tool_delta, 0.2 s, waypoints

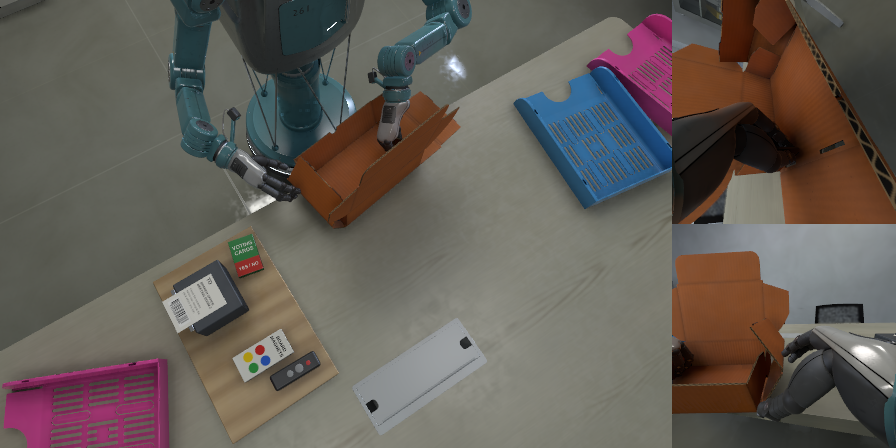R -111 927 443, 80 60 8, 34 -34 -88, 78, tips 15 0 124, 21 94 126, 4 93 125. L 160 976 547, 40 89 -20, 42 2 91, 0, tips 13 -39 124, 19 -49 124, 3 -52 125. Base. Camera 1744, 0 94 33, 100 0 0

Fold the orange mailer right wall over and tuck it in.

R533508525491507482501t500500500i501499499m500500500 L504501509498501501500t506469486i501515492m502511494 B500500500
